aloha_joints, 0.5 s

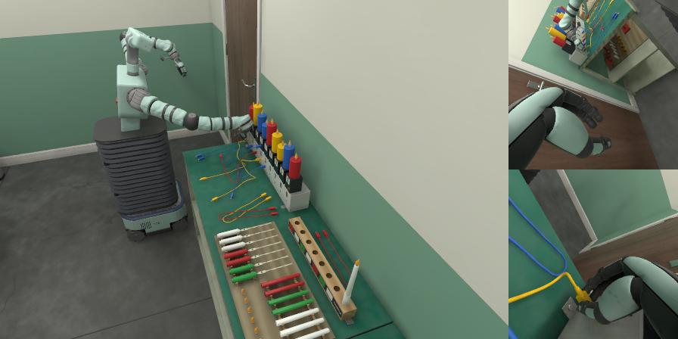R joints 68 56 -49 45 142 -90 -80, 629 -357 46, 27 1 -96, -6 100 -1, 7, tips 13 30 104, 20 49 104, 6 49 105. L joints 63 126 -52 131 151 -50 -41, 381 323 238, 18 8 -98, -42 91 0, 21, tips 13 -23 104, 20 -56 105, 6 -56 105. Torso joints 189. Base. Camera 141 -1955 1076, 26 76 -60, 95 -32 0
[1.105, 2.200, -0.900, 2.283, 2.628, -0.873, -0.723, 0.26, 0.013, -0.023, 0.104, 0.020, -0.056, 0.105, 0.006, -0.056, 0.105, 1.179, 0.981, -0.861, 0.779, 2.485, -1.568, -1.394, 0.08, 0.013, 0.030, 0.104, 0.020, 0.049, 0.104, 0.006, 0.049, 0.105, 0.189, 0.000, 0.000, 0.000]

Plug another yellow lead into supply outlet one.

[1.103, 2.196, -0.897, 2.280, 2.625, -0.875, -0.719, 0.26, 0.013, -0.023, 0.104, 0.020, -0.056, 0.105, 0.006, -0.056, 0.105, 1.226, 0.921, -0.857, 0.643, 2.508, -1.656, -1.453, 0.00, 0.017, 0.067, 0.080, 0.016, 0.030, 0.095, 0.004, 0.027, 0.092, 0.189, 0.000, 0.000, 0.000]
